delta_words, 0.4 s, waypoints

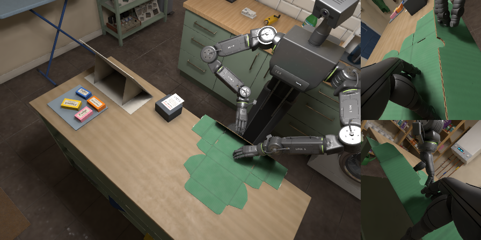R 468 1035 722, -3 94 -35, -8 -35 -93, 81, tips 13 -10 103, 18 89 104, 4 90 105, -11 91 102, -23 86 87. L 472 1066 562, -1 100 0, 98 0 -19, 81, tips 12 8 103, 17 -87 105, 3 -90 103, -11 -90 102, -24 -88 86. Base. Camera 1918, 9 81 58, 99 -12 0

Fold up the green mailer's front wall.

R left 12 down 8 near 9 tipaway 5 cw 1 tipleft 4t500500500i500501500m500500500r499504499l499502498 L right 3 down 10 away 1 ccw 1 tipright 2 close 1t500500500i500500500m501501502r500500500l500500499 B500500500
